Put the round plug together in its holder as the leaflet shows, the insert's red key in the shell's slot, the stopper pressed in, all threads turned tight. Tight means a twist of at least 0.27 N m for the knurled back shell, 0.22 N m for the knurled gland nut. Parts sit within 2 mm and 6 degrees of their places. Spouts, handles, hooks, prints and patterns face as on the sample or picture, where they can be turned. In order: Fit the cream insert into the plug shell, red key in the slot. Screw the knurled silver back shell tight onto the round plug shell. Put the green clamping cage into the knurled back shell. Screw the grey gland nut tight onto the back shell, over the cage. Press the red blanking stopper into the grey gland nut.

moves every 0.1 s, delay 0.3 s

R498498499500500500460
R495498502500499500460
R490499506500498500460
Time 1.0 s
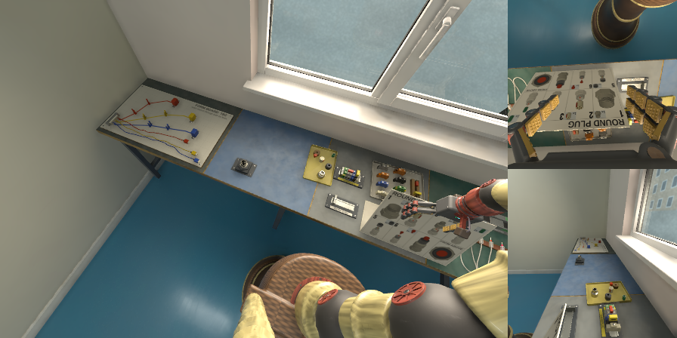C562 R652689296500600500409500542132e591543258

R480499514500496499500
R468500523500493499460
R457500531500491500460
R452500535500489500460
R451501537500488501460
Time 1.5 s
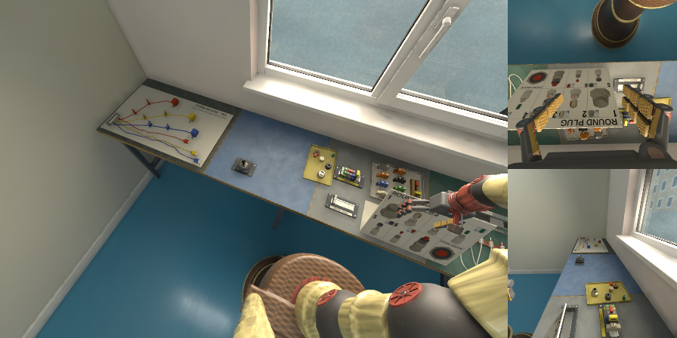C562 R645689302501600500407501537111e587542260

R453503539501488501460
R457504540501488501460
R460506541501488500467
R462508542501488501500
R464511544501488501500
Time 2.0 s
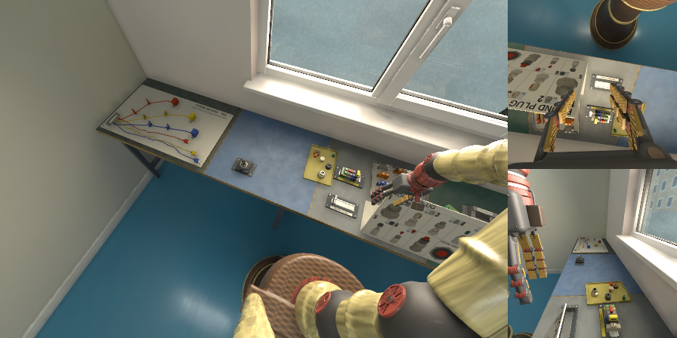C562 R622691322501600500402501517065e578542269

R468512545501488501500
R473514544501487501500
R478515544501487501500
R483517544501488501500
R487518544501488500500
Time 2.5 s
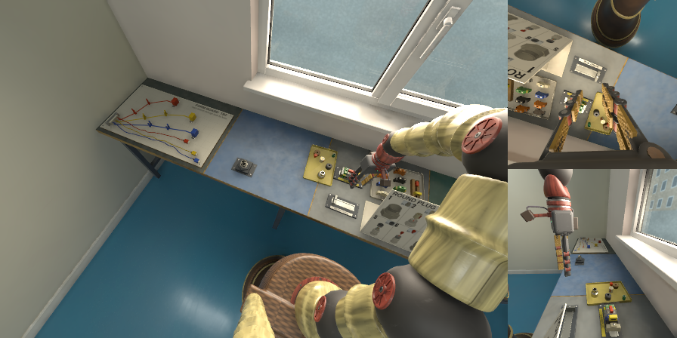C562 R604698345501600499400501495042e573549284

R490520543501488500500
R494521544501488500500
R497524546501488501500
R498527549501487501500
R498530551501487500500
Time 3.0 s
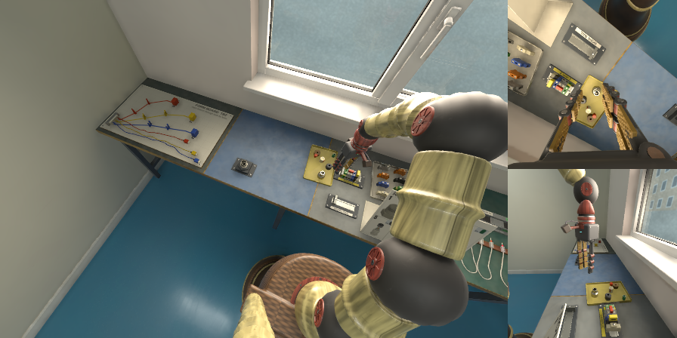C562 R597708368501600499404501474042e572562301

R498533549502488500500
R499535546502488500500
R500536537502489500500
R500535528502490500500
R501530517501492500500
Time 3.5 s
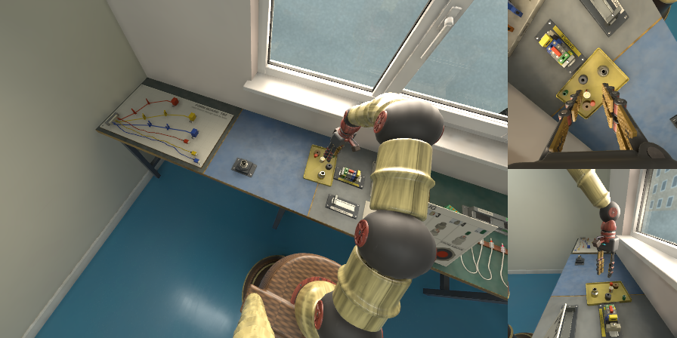C562 R596725393500600499412500453042e573584318

R501522508501495500500
R501512502
R501505499502499500500
hold
hold
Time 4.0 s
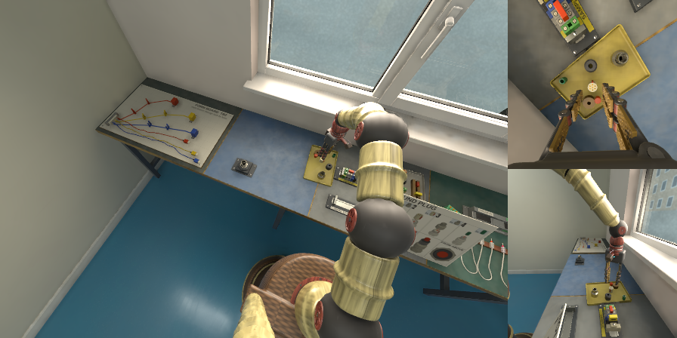C562 R596739402500600499418500443042e573600325

R501499499
hold
hold
hold
hold
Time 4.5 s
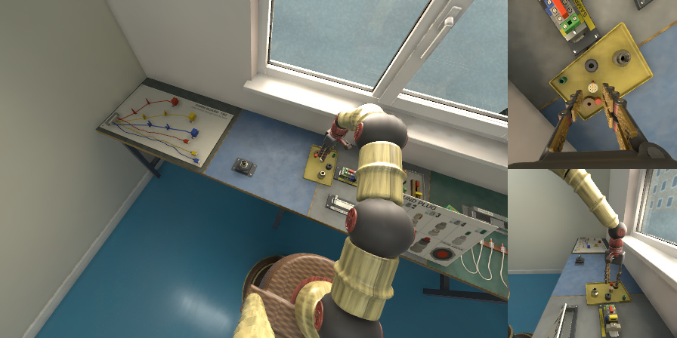C562 R596740402500600500418501443042e573600325

hold
hold
R501497498
R501496497
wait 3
R499504498
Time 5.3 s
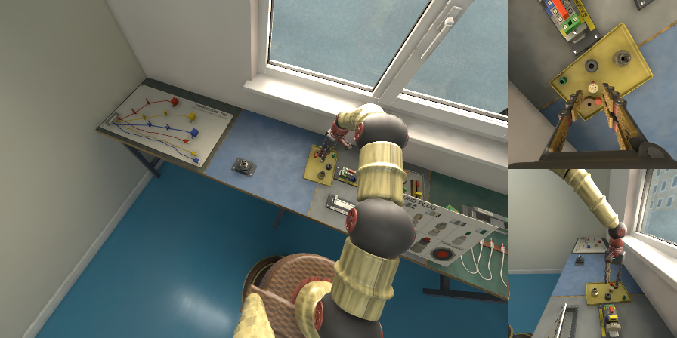C562 R596739402500600501418501443042e573599325

R498511498
R498517497499500500500
R500519498500500500476
R500516498
R501509498
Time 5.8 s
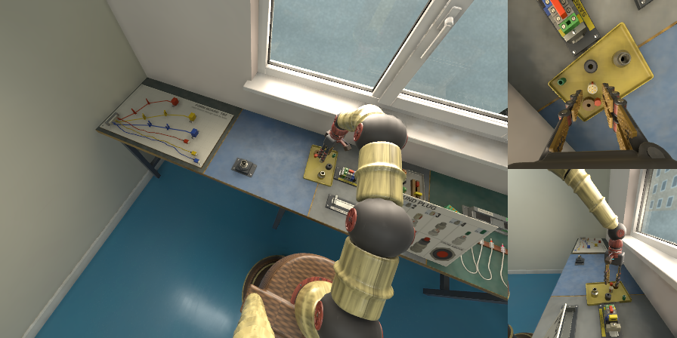C562 R595743402500600500418500443042e573603326

R500502498
R500500498
R500498499
R500498499500500500490
hold
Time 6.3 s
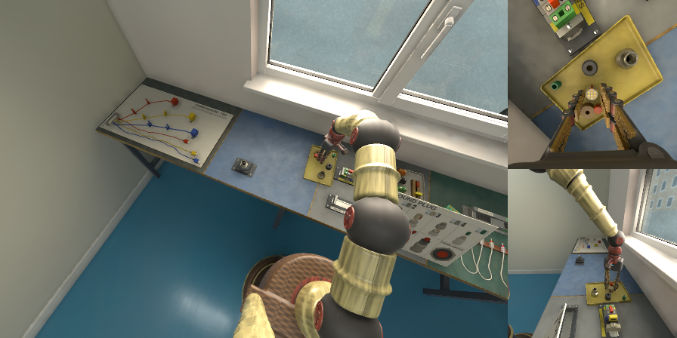C562 R595749401500600500418500443026e574607327

hold
hold
hold
hold
R501491499
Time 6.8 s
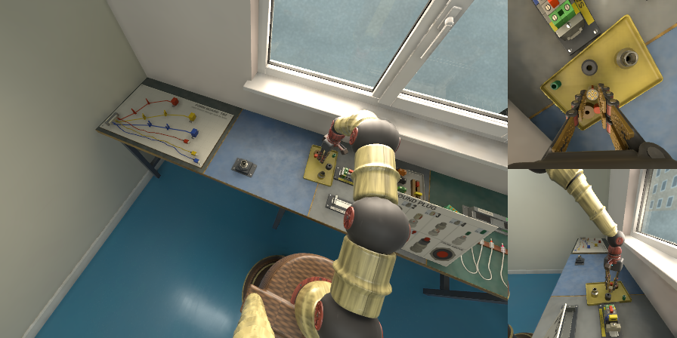C562 R595749401500600500418500443023e574607327

R500482499
R498471499500501500500
R493466497500502500500
R485467497500503500500
R475473496499505500500
R463482495499506501500
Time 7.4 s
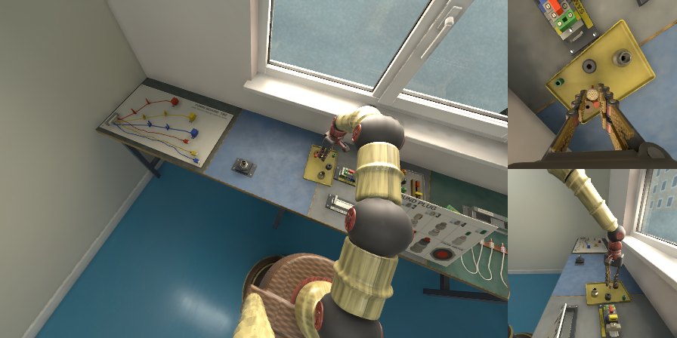C562 R594740401501600501417501444023e572599325

R454488495500506501500
R445493494500507500500
R439495493500507500500
R436496492500507500500
R436496492500507501500
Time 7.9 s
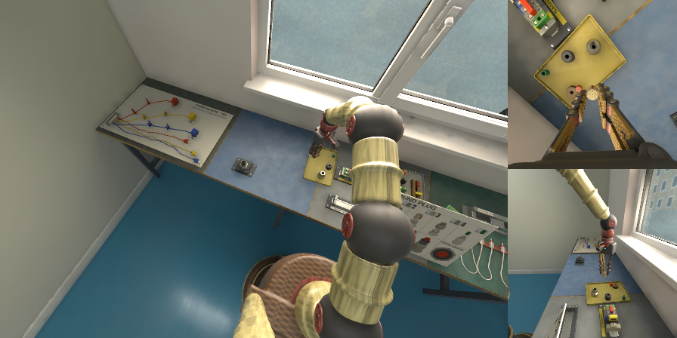C562 R574731400500600500412501453023e561589323

R436496492500507501500
R436496492500507501500
R436496493500506501500
R436496493500506501500
R436496493500507501500
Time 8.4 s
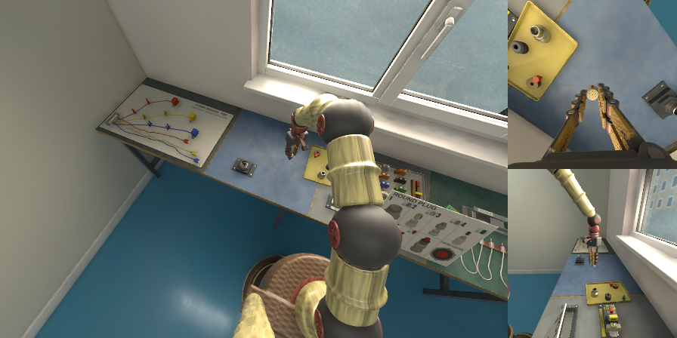C562 R540730397501600500407501464023e542585322

R436496493500507501500
R436496493500507501500
R437496493500507500500
R441498494500506500500
R448502494500506501500
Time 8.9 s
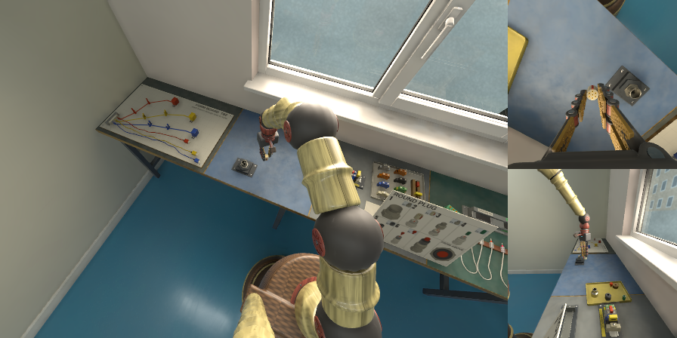C562 R507729394501600500403501476023e524586320

R465506495
R482507497501503501500
R494506498
hold
R501499498
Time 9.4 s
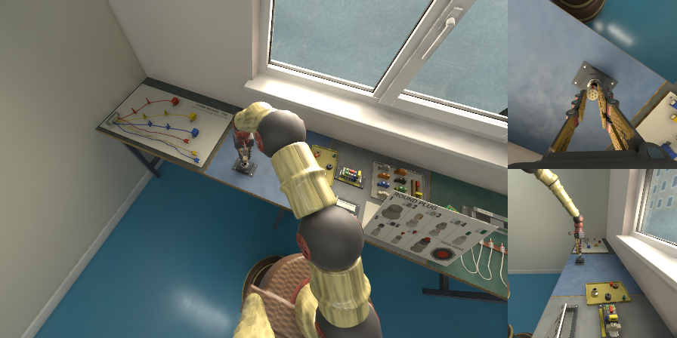C562 R485732392501600500401501485023e512590319

R501499498
hold
hold
R501498499
hold
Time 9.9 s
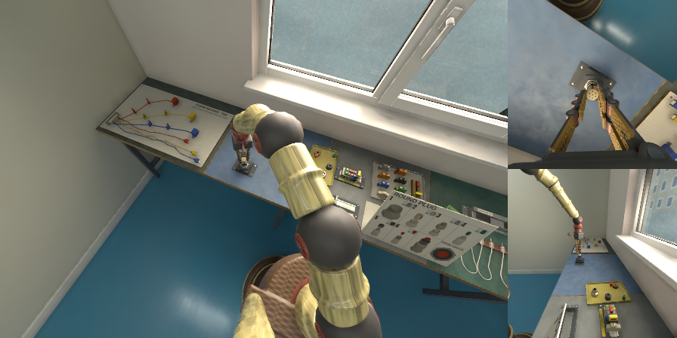C562 R484733392500600500401500485023e511591319

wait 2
R501500499
R501502499500501501500
R501505499
R501506499
R501507498
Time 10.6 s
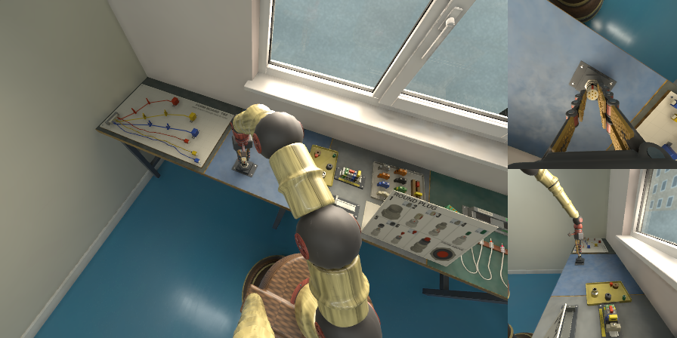C562 R484734393500600500401500486023e511592320

R501507499
R500507499
R500506499
R500503498
hold
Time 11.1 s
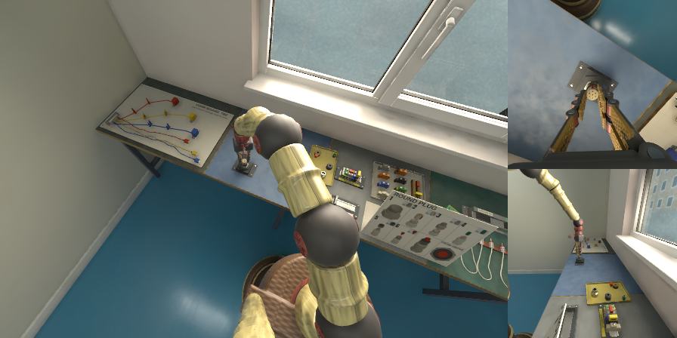C562 R484738393500600500401500486023e511595321

hold
R501499498500500500510
R501498498500500500514
hold
hold
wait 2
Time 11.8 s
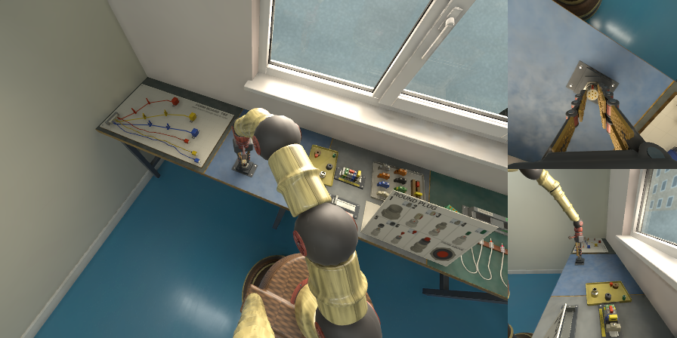C562 R484739393500600500401500486025e511596321

hold
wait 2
R501491499500499500519
R504483498500498500500
R513478497500494500500
R526480494500488500500
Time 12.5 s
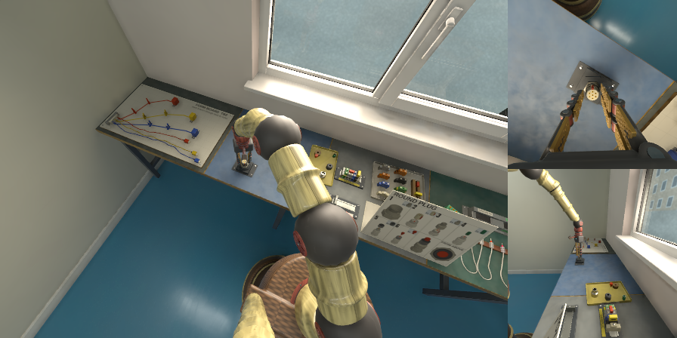C562 R484739392500600500401500486037e511595321

R542487493500482500500
R555493492500478500500
R563498490500476500500
R565499490500475500500
R565500489499475500500
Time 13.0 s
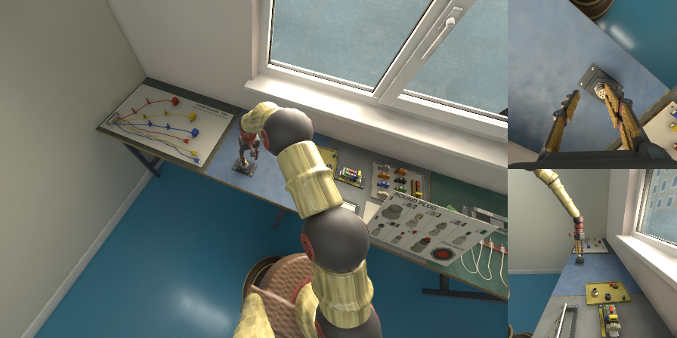C562 R497731391500600500406500466056e521586319

R565499490500475499500
R565499490500475499500
R566499489500475499500
R566499491500475499500
R566500490500475499500
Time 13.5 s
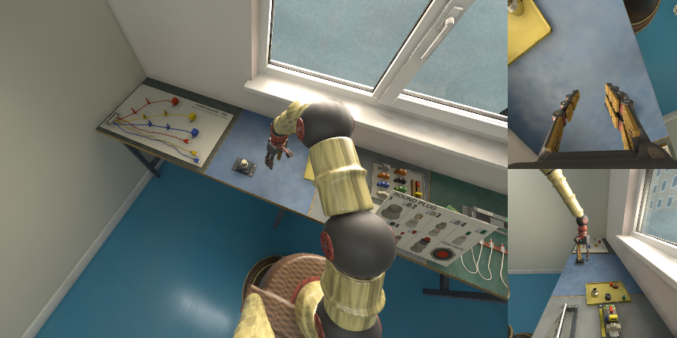C562 R530732386499600500430499429056e539581318

R565500489500475499500
R565499490500475499500
R564500491500475499500
R561503492500475499500
R550509493500476499500
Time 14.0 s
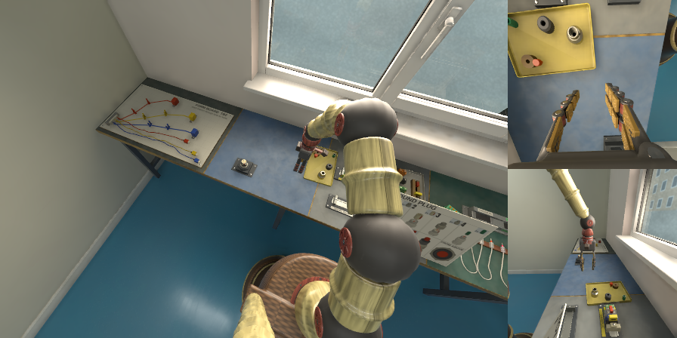C562 R564733381499600500468500405056e558580316

R537514494500478500500
R521516496500483500500
R510515499501489499500
R503509499
R500504498500499499500
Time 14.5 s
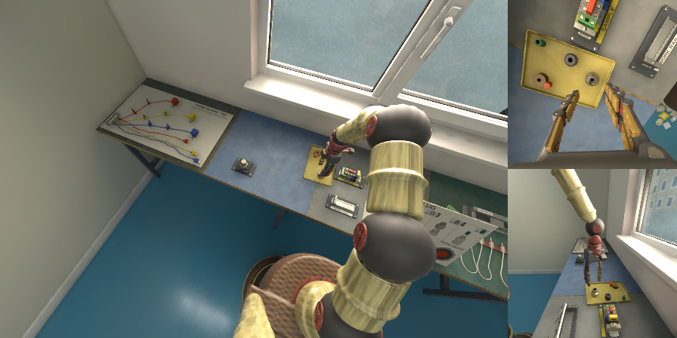C562 R589738377499600499510500400056e572585316

hold
R501499498500500500500
R501498499
hold
hold
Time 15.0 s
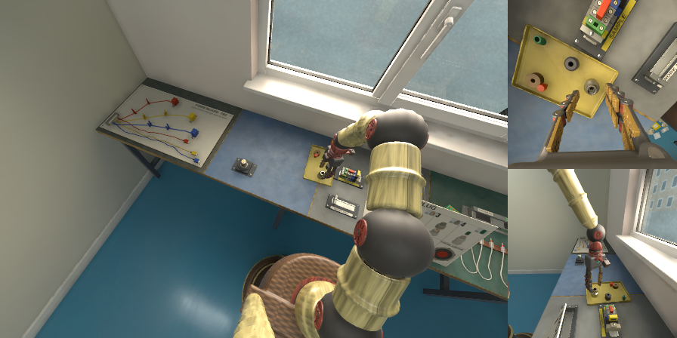C562 R591742377500600500516500401056e572587317

hold
R501504499
R501511500501500500500
R501517500
R501518500501500500477
R500515498
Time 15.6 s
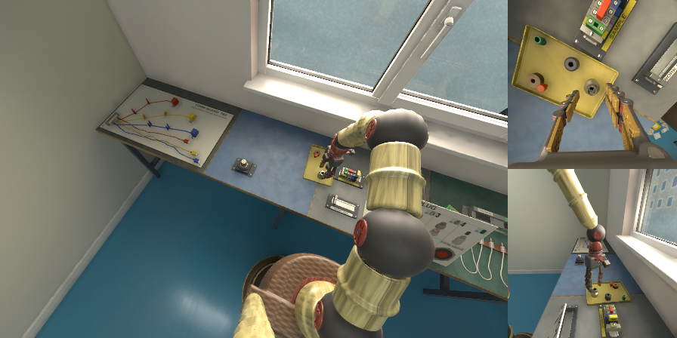C562 R591743377500600500516500401056e573589318

R500509498
hold
hold
R501498499500500500483
hold
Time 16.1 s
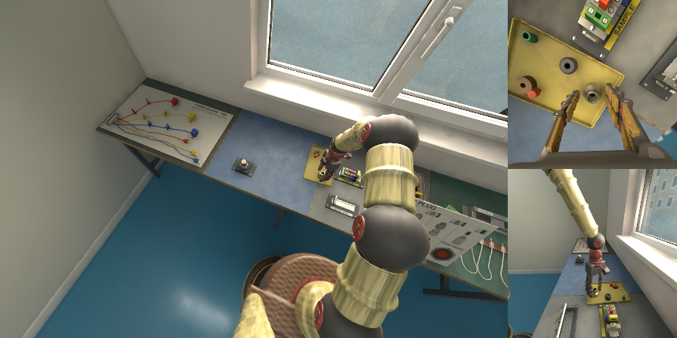C562 R591751377500600500516500401050e573595320

hold
hold
hold
R500498499
hold
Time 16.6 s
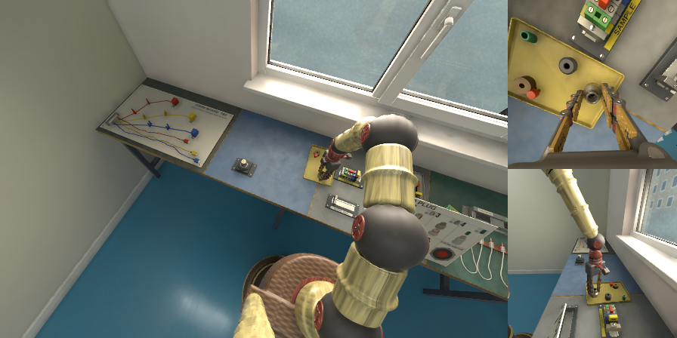C562 R591751377500600500516500401039e573595320

hold
R500491499
R500482499
R498470500500498500500
R494464499500494500500
R487464500500489500500
